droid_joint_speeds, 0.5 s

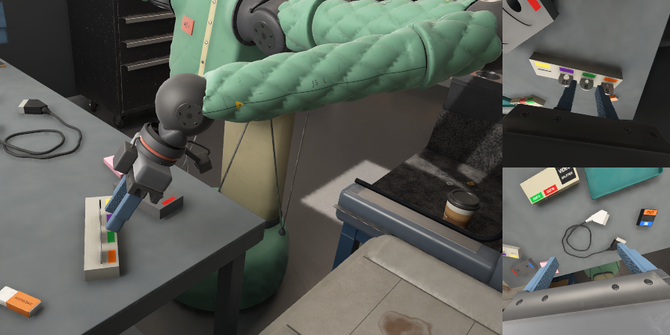R joints 106 23 -86 101 106 -97 79, 695 61 239, 0 0 -100, 0 -100 0, 110. L joints -18 104 11 118 95 -46 6, 688 500 63, 46 -23 -86, 45 89 0, 36. Torso joints 462. Camera 959 1038 503, -62 -60 -50, -73 68 9

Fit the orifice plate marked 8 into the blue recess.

[0.00, 0.00, 0.00, 0.00, 0.00, 0.00, 0.00, 0.00, -0.13, 0.06, 0.03, -0.02, -0.02, 0.10, 0.04, 0.68, 0.000]
